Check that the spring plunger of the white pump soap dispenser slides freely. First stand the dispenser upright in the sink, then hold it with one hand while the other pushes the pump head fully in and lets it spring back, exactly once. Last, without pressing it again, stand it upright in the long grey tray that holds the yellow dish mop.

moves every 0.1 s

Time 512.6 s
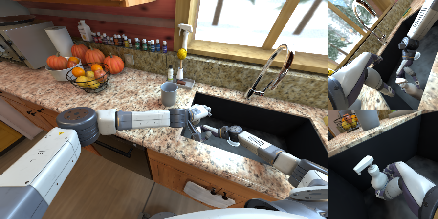C546 R552671355425561474468500595051t516514625i521581626m504579626r487573621l472575609e615605276 L548626352527591533420540456096t515512623i521394624m504394625r487393622l472396602e437576306 E489546

Rt500496500i500505500m500505500r500505500l500505500
Rt500489500i500511500m500510500r500515500l500515500
Rt499491500i500508500m500508500r500514500l501512500
Rt499494500i500503500
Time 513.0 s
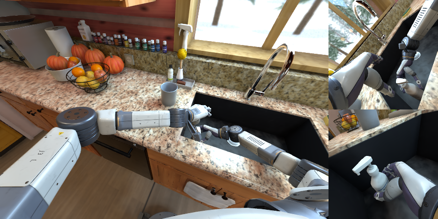C546 R552672355425561474468500595070t516505625i521590626m504588626r487586622l472589609e615605275 L548626352527591533420540456096t515512623i521394624m504394625r487393622l472396602e437576305 E489546

Rt499499500l500503499
Lt505497501i500497499m500499500
Rt500501500 Lt534476501i501487494m500492499r500497499
Lt557446489i503478488m500478495r499488496l498496497
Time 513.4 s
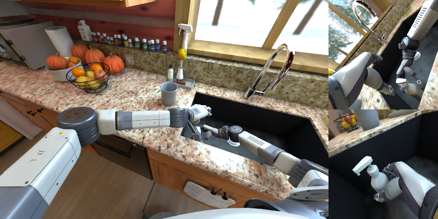C546 R552671355425561474468500595071t515504625i521590626m504590626r487589621l472591609e615605276 L548626352527591533420540456096t525506625i521390623m504392625r487393621l472396602e437576306 E489546

Lt553420469i505468477m500465486r497476488l494493495
Lt515412454i504475479m500468484r496473484l491487489
Lt485434462i503485486m500480487r497481487l490484486
Lm501490491r498488490l494489489
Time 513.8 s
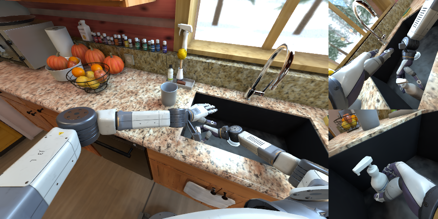C546 R552671355425561474468500595071t515504625i521590626m504590626r487589621l472591608e615605276 L548626352527591533420540455038t572409581i526361602m504353609r484364606l464385595e437576306 E489546

Lt487490496i499501501m500497496
Lt496506505i493522518m500521513r500506505l499499499
Lt494521512i490555528m499571517r502546519l501520511
Lt484534511i493578520m501599483r505588501l509560509
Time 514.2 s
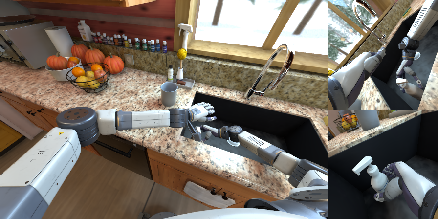C546 R552671355425561474468500595071t515504625i521590626m504590626r487589621l472591608e615605276 L548626352527591533420540456010t557406583i520383619m504378622r484373612l462386594e437576306 E489546

Lt472543502i498567506m503578453r506586463l515576480
Lt471537495r505551446l513554458
Lt479525493m501506479l509520464
Lt491510495i500502499m500501494
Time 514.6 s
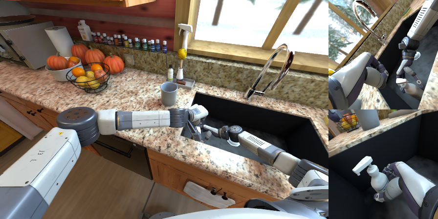C546 R552671355425561474468500595071t515504625i521590626m504590626r487589621l472591608e615605276 L548626352527591533420540456000t526452585i517448626m506456576r490459569l477461566e437576306 E489546

Lt497502497i500502499l501500494
R499500499t500504500i500497500m500495500r500495500l500495501 L500504500t498501498i500503499m500500499
R496500497l500495501 L501511501e501517495
R495500496m500495500r500495500l500496500 L502517502i500502500e503526492
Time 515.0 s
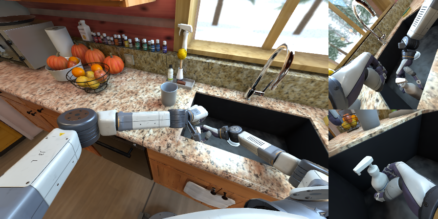C546 R551671354425561474468500595065t515507625i521587626m504586626r487586621l473585610e616605275 L548627352527591533420540456000t522455581i517452625m506456574r490460566l478461560e437578305 E489546

Rt500503500i500497500m500495500r500495500l500500499 L502520503e505528491
Rt500503500m500495500r500495500l500502498 L502519504e505524491
Rt500503500i500497500m500495500r500495500l499503498 L502517503e505520492
Rt500504500i500497500m500500499r500495500l499504498 L501513502e504516493
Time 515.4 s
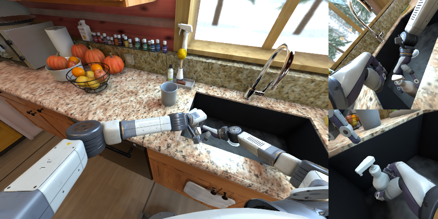C546 R550671354425561474468500595058t515510625i521584626m504581626r487580621l474582611e616605275 L549635353527591532420539455000t521456580i517453624m506456574r490460566l478461560e439588301 E489546

Rt500504500i500496500m500502500r500495500l499504498 L501511501e503513494
Rt500504500m500502500r500495500l499508498 L501508501e502510495
Rt500504500i500496500r500500501l499508498 Le501505498
Rt500499500i500495500r500501500
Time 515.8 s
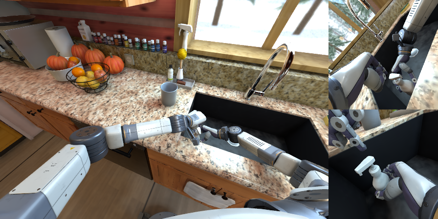C546 R550671354425561474468500595054t515512625i521580626m504583626r487576622l473588610e616605275 L549638354527591533420540456000t521456580i517453624m506456574r490460566l478461560e440592300 E489546

Ri500494500
Rt500508499i500496499m500498499r500498499
Rt501519497i500493498m500495499
Rt502527495i499490498m500493499r500497500l500499500 L500504499
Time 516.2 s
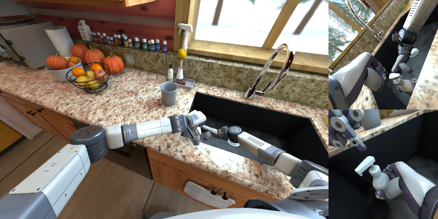C546 R550671354425561474468500595051t515514624i521579625m504581625r487576621l472590609e616605275 L549638354527591533420540456000t521456580i517453624m506456574r490460566l478461560e440592300 E489546

Rt501523496 L500508498
Rt501523496i499486498m500493499 L500511498
Ri500485498r501496499l500498500 L500512499
L499512500
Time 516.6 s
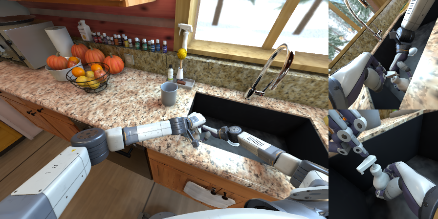C546 R550671354425561474468500595049t516515624i521579625m504580625r487577622l472588609e616605275 L549642353527591533420540455000t521456580i517453624m506456574r490460566l478461560e440594299 E489546

L498513500
Rl500499500 L497513500
L497515500
Rt501524495r500497500l500498500 L496516501i500499500
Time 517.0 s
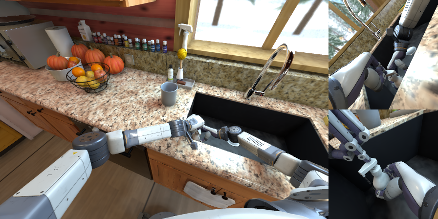C545 R550671354425561474468500595049t516515624i521579625m504580625r488576621l472586609e616605275 L549645353527590533420540456000t521456580i517453624m506456574r490460566l478461560e441597298 E489546

L496518501
L496516502i500498501
Li500499500
Rl500499500
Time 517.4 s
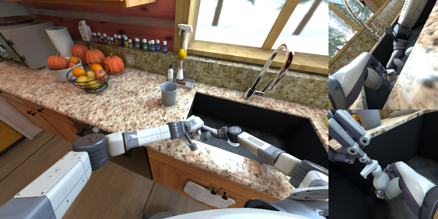C545 R550671354425561475468500595049t515516624i521579625m504580625r487577622l472585609e616605276 L549647353528590533420541457000t521456580i517450625m506456574r490460566l478461560e440598297 E489546

Li500499500
hold
hold
Rl500499500
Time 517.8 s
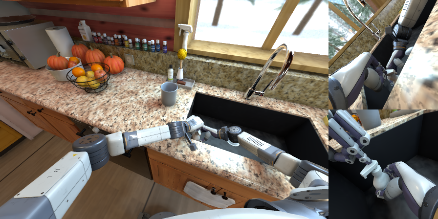C545 R550671354425561474468500595049t515516624i521579625m504580625r487577622l472584609e616605276 L549647353529590533420542457000t521456580i517451625m506456574r490460566l478461560e440598297 E489546

hold
L497515503
L497517504
L497518504
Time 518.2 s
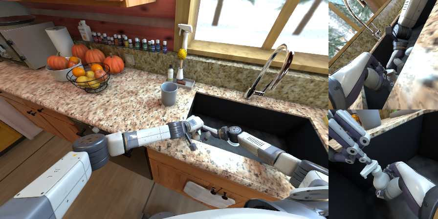C545 R550671354425561474468500595049t515516624i521579625m504581625r487577622l472583609e616605276 L549647353529590533420542457000t521456580i517451625m506456574r490460566l478461560e440598297 E489546

L497519504
Li500499500
hold
hold
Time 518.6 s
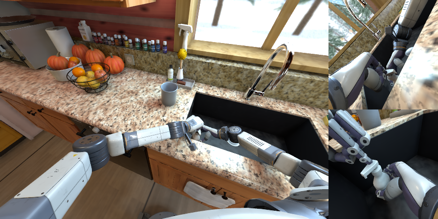C545 R551671354425561475468500595049t515516624i521580625m504581625r487577622l472583609e616605276 L549647353529590534420542457000t521456580i517451625m506456574r490460566l478461560e441599297 E489546

hold
hold
hold
Li500500499
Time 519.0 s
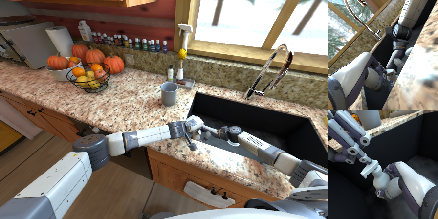C545 R550671354425561475468500595049t515516624i521580625m504581625r487577622l472583609e616605276 L549647353529590534420542457000t521456580i517451625m506456574r490460566l478461560e440599297 E489546

hold
Li500499500
hold
hold
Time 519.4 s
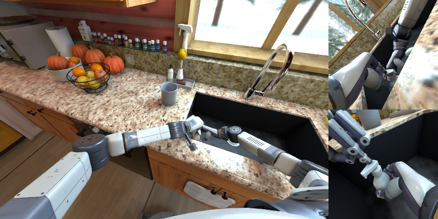C545 R550671354425561475468500595049t515516624i521580625m504581625r487577622l472583609e616605276 L549647353529590534420542457000t521456580i517451625m506456574r490460566l478461560e441599297 E489546

Li500498500
hold
hold
Li499498500
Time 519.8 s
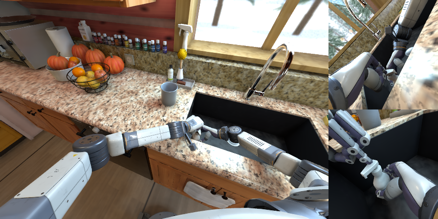C545 R551671354425561475468500595049t515516624i521580625m504581625r487577622l472583609e616605276 L549647353529590534420542457000t521456580i517451625m506456574r490460566l478461560e440599297 E489546

Li499497500
hold
hold
hold
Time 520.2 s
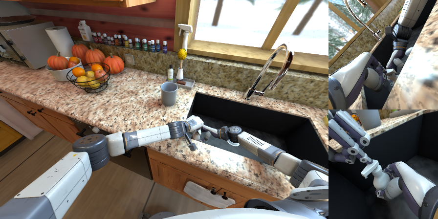C545 R551671354425561475468500595049t515516624i521580625m503581625r487577622l472583609e616605276 L549647353529590534420542457000t521456580i517449625m506456574r490460566l478461560e440599297 E489546

hold
hold
hold
hold
